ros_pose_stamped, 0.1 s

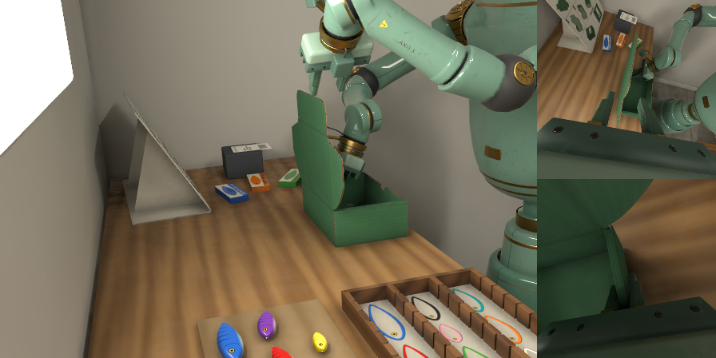R 509 -121 23, 44 -2 -90, -5 -100 0, 9. L 593 132 329, -6 -70 -71, -100 4 5, 41. Base. Camera 945 1110 466, -22 -93 -28, -97 25 -7
right_pose: {position: {x: 0.5092, y: -0.1212, z: 0.0228}, orientation: {x: 0.974, y: -0.022, z: 0.226, w: 0.005}}
right_gripper: {position: 0.0095}
left_pose: {position: {x: 0.5928, y: 0.1316, z: 0.3289}, orientation: {x: 0.649, y: -0.658, z: 0.247, w: 0.292}}
left_gripper: {position: 0.0409}
base: {forward: 0.0000, left: 0.0000, turn_left: 0.000}

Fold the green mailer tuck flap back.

right_pose: {position: {x: 0.5088, y: -0.1219, z: 0.0194}, orientation: {x: 0.973, y: -0.024, z: 0.228, w: 0.008}}
right_gripper: {position: 0.0084}
left_pose: {position: {x: 0.5938, y: 0.1316, z: 0.3281}, orientation: {x: 0.651, y: -0.656, z: 0.247, w: 0.290}}
base: {forward: 0.0001, left: 0.0000, turn_left: 0.000}
